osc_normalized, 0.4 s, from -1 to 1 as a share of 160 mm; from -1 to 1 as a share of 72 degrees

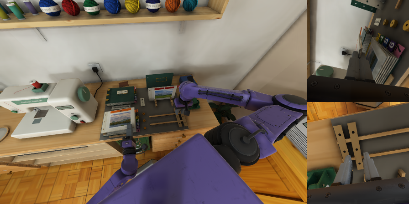R 317 -361 848, 0 2 -100, 40 92 1, 27. L 394 -42 841, 92 -40 0, -4 -9 -100, 4. Base. Head -31 54. Camera 112 -38 1425, 51 -31 -81, -52 -85 0

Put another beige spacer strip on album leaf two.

[-0.001, -0.005, -0.071, -0.004, 0.001, -0.002, 0.43, 0.000, 0.000, 0.000, 0.000, 0.000, 0.000, 1.00, 0.000, 0.000, 0.000, 0.000, 0.000]
